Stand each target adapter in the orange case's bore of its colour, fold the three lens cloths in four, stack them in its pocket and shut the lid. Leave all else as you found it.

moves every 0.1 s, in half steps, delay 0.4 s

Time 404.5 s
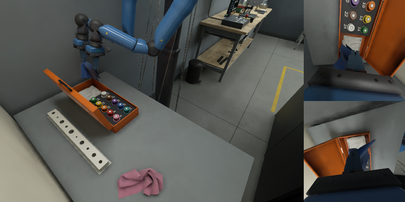C543 R392618463487596476562527574002e455598520 L415618444481596481438474426002e501588455

hold
hold
hold
hold
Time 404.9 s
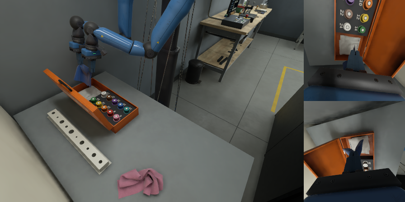C543 R391619461487596477562526574002e454598519 L414619442482597482438475426002e500588454

hold
hold
hold
hold
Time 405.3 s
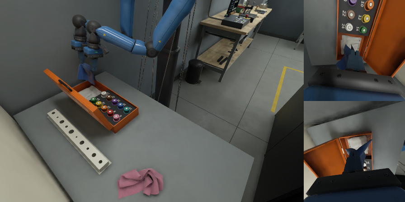C543 R391619462487596477562526574002e454598520 L414619442482597482438474426002e501588455

hold
hold
R501504502502500499500 L501502502502500499500
R507504507 L507504507
